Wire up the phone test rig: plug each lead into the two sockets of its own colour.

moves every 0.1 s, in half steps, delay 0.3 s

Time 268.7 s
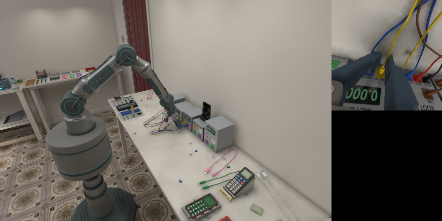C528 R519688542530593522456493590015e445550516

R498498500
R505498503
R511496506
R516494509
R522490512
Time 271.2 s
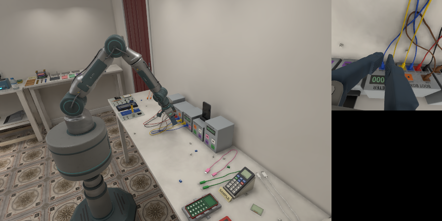C528 R510673528533593517477491597010e435537509

hold
R490492455501528504514
R487488411503558508500
R487488387507574507500
R487494391507574507500
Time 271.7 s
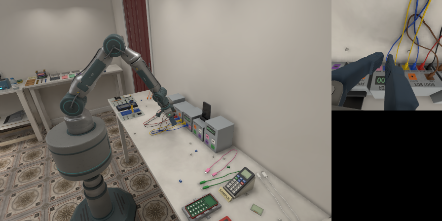C528 R510673526532593516480490598010e434536508

R493498398509574507500
R497500399509576507500
R500500403509576505500
R504498404509576503500
R507498408510576500500
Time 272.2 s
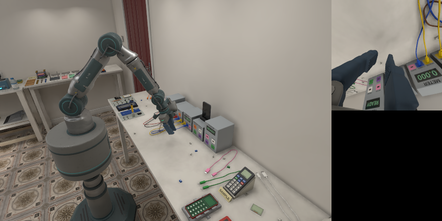C528 R508672500532595502541484590024e431533499

R509498409510576498500
R513498411510576498500
R517498412510574496500
R524498413509574494500
R528496414509576492500
